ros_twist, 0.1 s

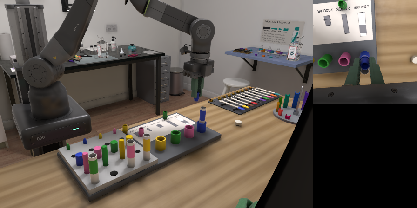R 457 433 155, 0 0 -100, -6 100 0, 16. Camera 1061 -174 464, -75 53 -39, 57 82 1

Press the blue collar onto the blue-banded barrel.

twist: {linear: {x: 0.104, y: -0.003, z: -0.007}, angular: {x: 0.00, y: 0.00, z: 0.00}}
gripper: {position: 0.008}
